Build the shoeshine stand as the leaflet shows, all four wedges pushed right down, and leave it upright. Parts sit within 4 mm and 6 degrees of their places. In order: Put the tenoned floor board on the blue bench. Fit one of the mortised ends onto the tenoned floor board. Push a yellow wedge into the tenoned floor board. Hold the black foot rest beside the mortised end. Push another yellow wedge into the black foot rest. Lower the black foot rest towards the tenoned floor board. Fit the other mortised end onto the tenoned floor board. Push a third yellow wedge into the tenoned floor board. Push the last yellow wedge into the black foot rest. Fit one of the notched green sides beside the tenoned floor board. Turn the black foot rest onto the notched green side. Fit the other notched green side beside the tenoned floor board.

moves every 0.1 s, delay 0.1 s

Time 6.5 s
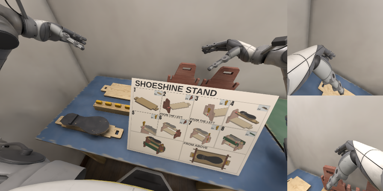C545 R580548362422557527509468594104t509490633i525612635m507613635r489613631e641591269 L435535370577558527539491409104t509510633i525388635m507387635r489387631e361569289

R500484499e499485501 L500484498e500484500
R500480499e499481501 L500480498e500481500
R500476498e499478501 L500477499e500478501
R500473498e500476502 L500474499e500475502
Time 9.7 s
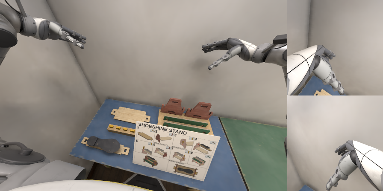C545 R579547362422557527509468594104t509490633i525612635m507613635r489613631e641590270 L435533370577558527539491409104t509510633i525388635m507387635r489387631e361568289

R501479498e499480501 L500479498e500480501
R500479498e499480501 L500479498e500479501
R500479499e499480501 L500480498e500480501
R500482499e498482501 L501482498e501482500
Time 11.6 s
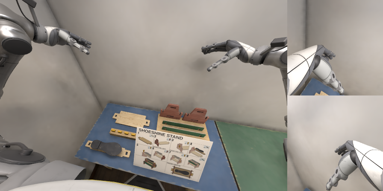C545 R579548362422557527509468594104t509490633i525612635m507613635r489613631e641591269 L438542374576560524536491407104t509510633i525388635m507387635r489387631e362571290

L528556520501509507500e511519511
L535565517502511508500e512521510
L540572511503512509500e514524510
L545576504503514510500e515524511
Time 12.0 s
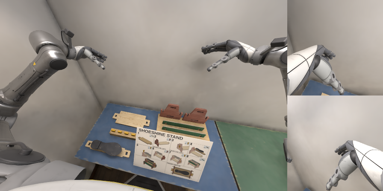C545 R579548361422557527509468594104t509490633i525612635m507613635r489613631e641591269 L450567382572568514524495403104t509510633i525388635m507387635r489387631e367579294

L548579496503517510500e517525511
L549578487504518510500e518525510
L549575479505519509500e518524509
L547568473505519508500e517522508
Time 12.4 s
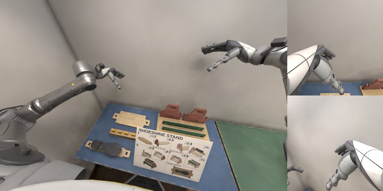C545 R579548361422557527509468594104t509490633i525612635m507613635r489613631e641591268 L469601381563578501500502400104t509510633i525388635m506387635r489387631e373589298

L543561469504519507500e516519507
L537552468504517505500e514515505
L530542469504515504500e512512504
L523531474503512503500e509510504
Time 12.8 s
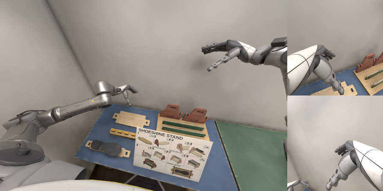C545 R579548361422557527509468594104t509490633i525612635m507613635r489613631e640591268 L489631367552585489470507405104t509510633i525388635m507387635r489387631e380598300

L515520482502508502500e506506504
L507509490
L501502496500501500500
hold
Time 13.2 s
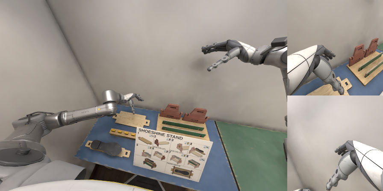C545 R579548361422557527509468594104t509490633i525612635m507613635r489613631e640590269 L494638361549586487460509409104t509510633i525388635m507387635r489387631e382600301

hold
hold
L500499499
hold
L500498498
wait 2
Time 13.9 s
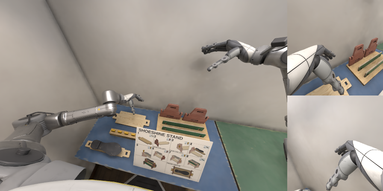C545 R579548361422557527509468594104t509490633i525612635m507613635r489613631e640590269 L495638361549586487460508409104t509510633i525388635m507387635r489387631e382600301

hold
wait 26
R500499498499501502500
R499500496497502506500e503500494
R499502494495502510500e506500489
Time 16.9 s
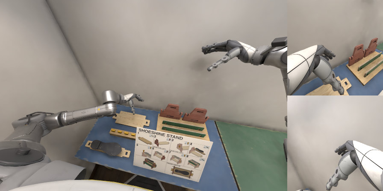C545 R579548361421555527511470595104t509490633i525612635m507613635r489613631e640591268 L495638361549586487460508409104t509510633i525388635m507387635r489387631e382600301

R499504492493503514500e508501484
R499505490490505519500e509501480
R500506488486506524500e511500475
R501507487484506528500e512498471
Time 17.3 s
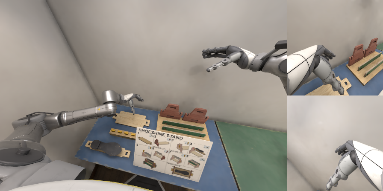C545 R578550358411538526522486597104t509490633i525612635m507613635r489613631e644590261 L494638361549586487460508409104t509510633i525388635m507387635r489387631e382600301

R502509486481507532500e513496467
R504512485478508537500e513494463
R507514485476509540500e513491461
R511517486474510542500e512488462
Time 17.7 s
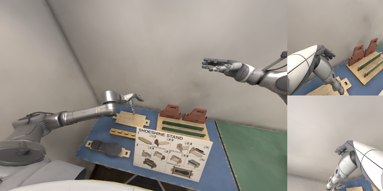C545 R580553353405498531529529591104t509490633i525612635m507613635r489613631e650588246 L494638361549586487460508409104t509510633i525388635m507387635r489387631e382600301

R514521486472511544500e511484462
R517524486471512546500e509483463
R521528485470514547500e507481465
R524533484470515547500e506478467
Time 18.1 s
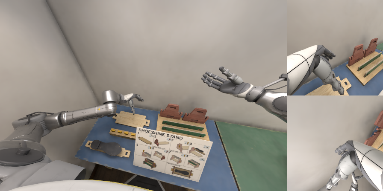C545 R588561348429458556505577564104t509490633i525612635m507613635r489613631e655581228 L494638361549586487460508409104t509510633i525388635m507387635r489387631e382600301

R525536483472517546500e505476471
R526538482474518543500
R526539480476519541500
R526538479478519537500
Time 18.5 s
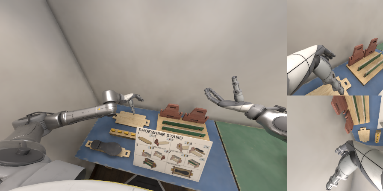C545 R602577342480457588460585533104t509490633i525612635m507613635r489613631e658570214 L495638361549586487460508409104t509510633i525388635m507387635r489387631e382600301

R524536478481519533500e501475487
R520533477484518528500e501475491
R517527478487516524500e500479494
R514522482489514518500
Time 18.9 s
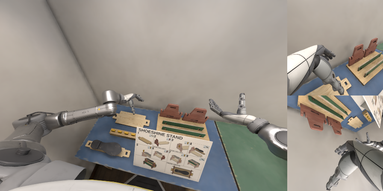C545 R613594334521482596431567527104t509490633i525612635m507613635r489613631e658560207 L495638361549586487460508409104t509510633i525388635m507387635r489387631e382600301

R509515486492510513500 L499499499
R505509490496506508500
R502503495499503503500e500498500
hold
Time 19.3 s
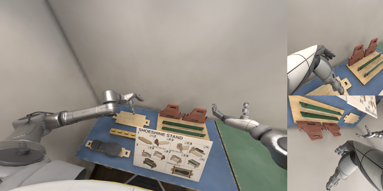C545 R618601328535497594424557531104t509490633i525612635m507613635r489613631e658555205 L495638361549586487460508409104t509510633i525388635m507387635r489387631e382600301

R500499499
hold
hold
R499498499500500501500
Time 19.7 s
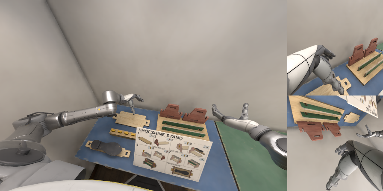C545 R618601329536496593424557531104t509490633i525612635m507613635r489613631e658555205 L495638361549586487460508409104t509510633i525388635m507387635r489387631e382600301

R500499501499502504500
R502499503499505508500e502499508
R504499505498508513500
R505500508497511519500e502501512
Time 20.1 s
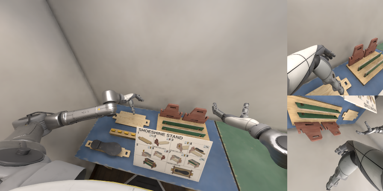C545 R619600330541501591421550535104t509490633i525612635m507613635r489613631e658554206 L494637361549586487460508409104t509510633i525388635m507387635r489387631e382599302

R506501510497514523500e502503516
R507504510496517526500e502503519
R507506510495520530500e502502521
R507508509494522532500e502500523
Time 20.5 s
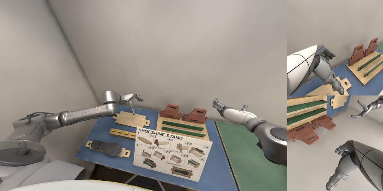C545 R623604334556524579417522552104t509490633i525612635m507613635r489613631e659556212 L495639361549586487460508409104t509510633i525388635m507387635r489387631e382601301

R506511508493523533500e502497523
R505513506493525533500e502495525
R505513504493528532500e501493526 Le500499502
R504514501492529531500e501492525
